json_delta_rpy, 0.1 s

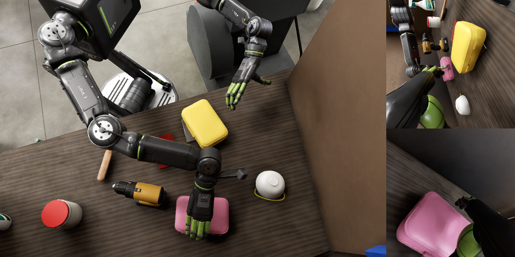R 617 -484 53, -10 -13 -99, 34 -94 9, 96, tips 15 -31 112, 21 123 112, 4 124 113, -12 125 110, -28 117 92. L 630 -76 145, 64 -39 -67, 56 83 4, 96, tips 15 36 106, 21 -129 107, 4 -130 108, -12 -131 104, -31 -124 85. Camera 618 -549 937, -15 34 -93, 92 39 0

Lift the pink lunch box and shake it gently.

{"right": {"position": {"x": 0.0, "y": -0.1, "z": -2.5}}}
